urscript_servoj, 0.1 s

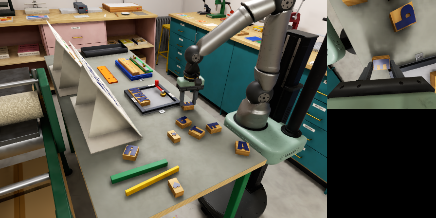R joints 29 -1 4 132 0 49 -101, 338 -136 33, 0 0 -100, 97 -24 0, 50. Torso joints 394. Base. Camera 891 556 556, -44 -72 -54, -87 50 5
servoj([0.5035, -0.0195, 0.0762, 2.3082, 0.0016, 0.8479, -1.7595])
rq_move(140)
set_torso([0.394])
set_base([0.000, 0.000, 0.0000])

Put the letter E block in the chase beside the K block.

servoj([0.5018, -0.0399, 0.0761, 2.2583, 0.0031, 0.9185, -1.6977])
rq_move(159)
